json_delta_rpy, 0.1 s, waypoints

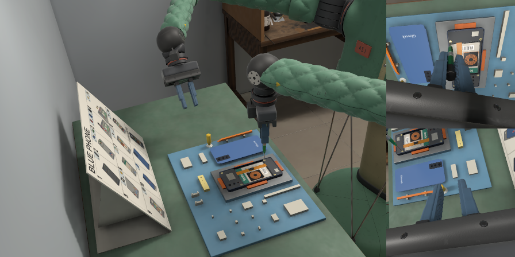R 766 -188 158, 19 68 -71, 96 -26 0, 24. L 671 44 119, 0 0 -100, 55 84 0, 12. Camera 1264 716 829, -39 -70 -60, -83 55 -10

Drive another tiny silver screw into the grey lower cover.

{"right": {"position": {"x": -0.3, "y": -0.2, "z": -0.3}, "rotation": {"roll": -0.2, "pitch": 0.2, "yaw": 0.0}}, "left": {"rotation": {"roll": -0.2, "pitch": -0.4, "yaw": 47.4}, "grip": 0.00}}
